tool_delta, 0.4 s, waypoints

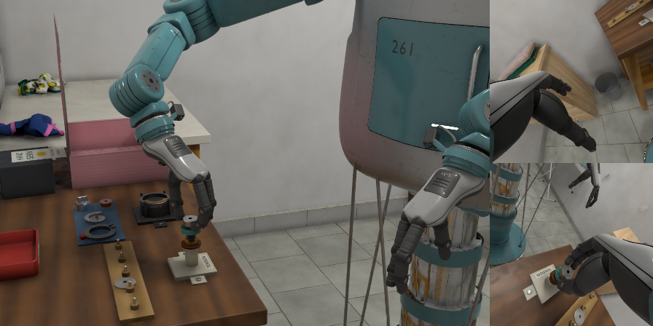R -90 412 914, 0 100 1, 72 1 -70, 32, tips 15 23 124, 24 70 125, 7 70 125. L 241 406 742, 0 100 0, 75 0 66, 96, tips 15 12 123, 21 -106 124, 4 -106 125. Camera 1306, 0 33 94, 100 0 0

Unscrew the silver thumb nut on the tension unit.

R502500500500500577500t500500500i500500500m500500500 L500500500
